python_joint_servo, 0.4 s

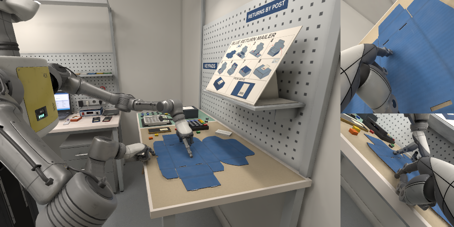R joints 46 42 -96 126 -22 -72 95, 481 -14 -12, 36 17 -92, 83 39 39, 0, tips 27 85 102, 32 111 134, 5 44 70, -11 40 64. L joints 52 32 -51 88 70 -60 -32, 697 49 1, 17 3 -98, -14 99 1, 104, tips 6 32 122, 29 -141 119, 6 -44 69, -11 -41 63. Torso joints 729. Base. Camera 453 -728 425, 20 94 -28, 98 -21 -2
right.servo_j([0.801, 0.733, -1.672, 2.199, -0.390, -1.265, 1.650])
right.gripper.move(0.000)
right.move_thumb(0.027, 0.085, 0.102)
right.move_index(0.032, 0.111, 0.134)
right.move_middle(0.005, 0.044, 0.070)
right.move_ring(-0.011, 0.040, 0.064)
left.servo_j([0.915, 0.558, -0.896, 1.533, 1.217, -1.045, -0.561])
left.gripper.move(0.104)
left.move_thumb(0.006, 0.032, 0.122)
left.move_index(0.029, -0.141, 0.119)
left.move_middle(0.006, -0.044, 0.069)
left.move_ring(-0.011, -0.041, 0.063)
torso.move(0.729)
base.move(0.000, 0.000, 0.000)

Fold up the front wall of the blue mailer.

right.servo_j([0.889, 0.766, -1.631, 2.225, -0.233, -1.247, 1.626])
right.move_thumb(0.027, 0.086, 0.102)
right.move_index(0.026, 0.129, 0.127)
right.move_middle(0.005, 0.043, 0.070)
left.servo_j([0.916, 0.545, -0.914, 1.507, 1.217, -1.050, -0.581])
left.gripper.move(0.094)
left.move_thumb(0.007, 0.028, 0.125)
left.move_index(0.035, -0.134, 0.123)
left.move_ring(-0.011, -0.041, 0.064)
torso.move(0.728)
